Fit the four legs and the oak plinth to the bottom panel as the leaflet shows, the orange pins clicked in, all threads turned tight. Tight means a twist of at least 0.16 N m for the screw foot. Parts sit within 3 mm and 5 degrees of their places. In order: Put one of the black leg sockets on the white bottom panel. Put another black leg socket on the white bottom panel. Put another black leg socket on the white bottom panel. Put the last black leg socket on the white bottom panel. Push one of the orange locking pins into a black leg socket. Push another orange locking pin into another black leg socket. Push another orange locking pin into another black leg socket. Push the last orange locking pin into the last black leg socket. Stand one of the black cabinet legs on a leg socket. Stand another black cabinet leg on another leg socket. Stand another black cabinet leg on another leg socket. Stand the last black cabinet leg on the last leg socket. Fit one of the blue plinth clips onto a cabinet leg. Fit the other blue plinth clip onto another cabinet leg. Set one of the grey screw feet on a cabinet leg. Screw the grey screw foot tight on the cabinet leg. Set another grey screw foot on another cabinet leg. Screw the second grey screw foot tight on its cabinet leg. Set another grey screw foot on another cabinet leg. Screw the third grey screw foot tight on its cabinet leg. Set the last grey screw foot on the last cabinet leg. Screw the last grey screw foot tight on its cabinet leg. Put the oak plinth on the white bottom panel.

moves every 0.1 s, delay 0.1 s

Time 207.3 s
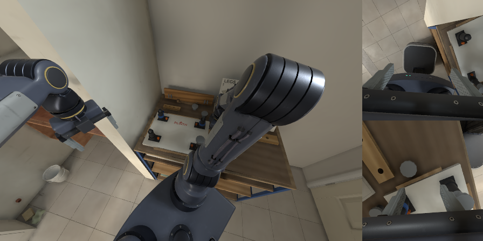C552 R545647343500600500454500411066e534532290 L426593303500600500569500573110e426533225 E454552

R516508507501446500500
R516508507500448500500
R513507506500459499500
R508504503501471499500
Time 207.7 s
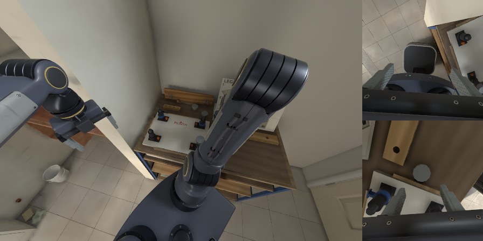C552 R552652347500600500534500406066e535533299 L426593303500600500569500573110e426533225 E454552

R504501501501484500500
R501500499500495500500
hold
hold
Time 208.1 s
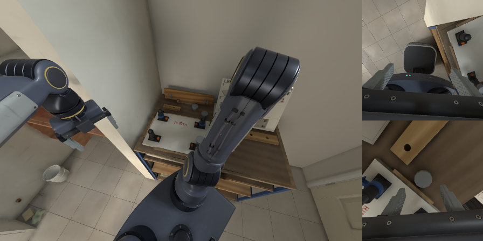C552 R554653348500600500559500419066e535534302 L426593303500600500569500573110e426533225 E454552

hold
hold
R500509498500504500500
R500520498500508500500
R500529498500511500500
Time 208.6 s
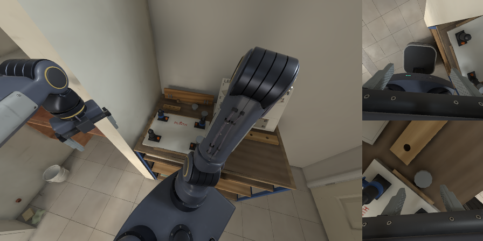C552 R554655348500600500557500418066e535534303 L426593303500600500569500573110e426533225 E454552

R499532498500511500500e505512531
R500527498501507500500e506512526
R500522497501503500500
R499518498
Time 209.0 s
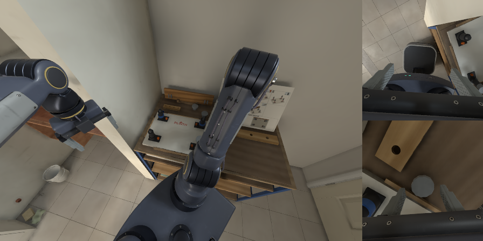C552 R554668347500600500545500410066e537539316 L426593303500600500569500573110e426533224 E454552

R500515499
R500508499500500500500
R500502499
hold
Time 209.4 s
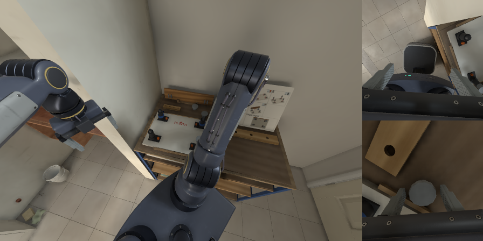C552 R554675347500600500544500410066e538543323 L426593303500600500569500573110e426533224 E454552

R500499499500500500477
hold
hold
hold
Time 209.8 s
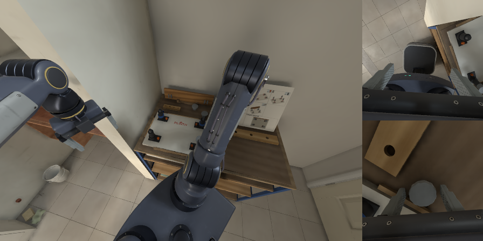C552 R554675347500600500544500410066e538543323 L426593303500600500569500573110e426533225 E454552

hold
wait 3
R500499498500500500493
R500499498501500500504
hold
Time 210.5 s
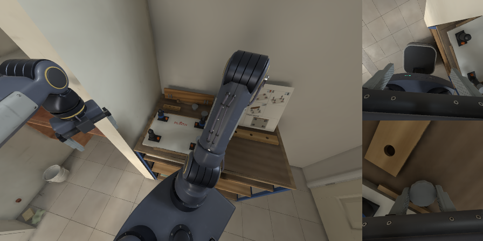C552 R554675347500600500544500410048e538543323 L426593303500600500569500573110e426533225 E454552

R500499499500500500500
hold
hold
hold
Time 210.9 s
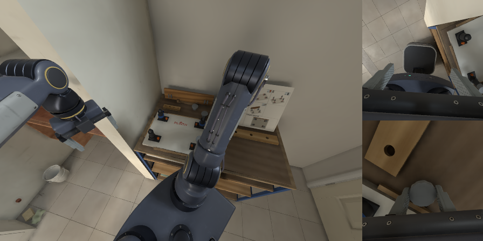C552 R554675347500600500544500410048e538543323 L426593303500600500569500573110e426533225 E454552

R500488498
R497477498500498500500
R484477499500489500500
R470482500500479500500
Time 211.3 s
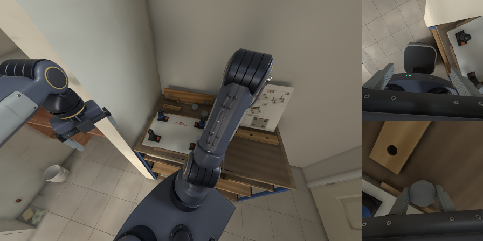C552 R553670347500600500545500411048e537540318 L426593303500600500569500573110e426533224 E454552

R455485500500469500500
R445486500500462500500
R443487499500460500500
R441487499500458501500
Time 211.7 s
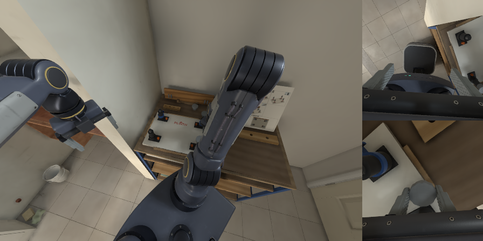C552 R536663348501600500578500438048e535536309 L426593303500600500569500573110e426533225 E454552

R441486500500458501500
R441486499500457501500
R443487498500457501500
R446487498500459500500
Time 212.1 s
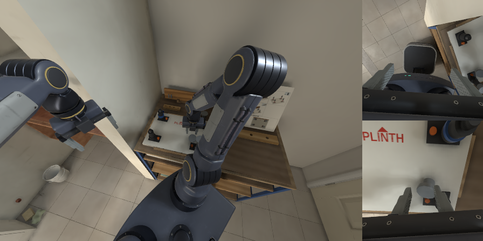C552 R510657348500600500600500498042e534535308 L426593303500600500569500573110e426533225 E454552

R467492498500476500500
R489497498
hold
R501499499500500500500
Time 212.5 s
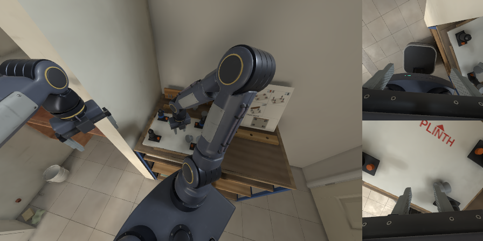C552 R495654348501600501593499536042e532536311 L426593303500600500569500573110e426533225 E454552

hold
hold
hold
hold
